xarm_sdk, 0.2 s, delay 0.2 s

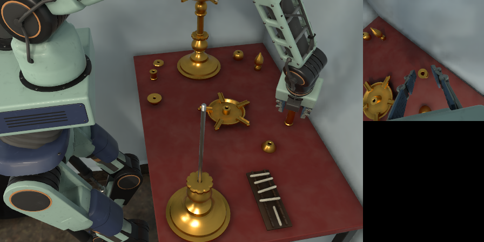R 621 11 780, 28 41 -87, 82 -57 -1, 49. Base. Camera 193 -650 1466, 12 69 -71, 99 -17 0
arm.set_servo_cartesian([621.2, 10.9, 780.1, -179.6, -29.7, 55.2])
arm.set_gripper_position(303)
base.move(0.0, 0.0, 0.0)

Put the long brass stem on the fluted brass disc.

arm.set_servo_cartesian([620.8, 10.2, 759.8, -180.1, -30.0, 55.5])
base.move(-0.1, -0.1, 0.0)
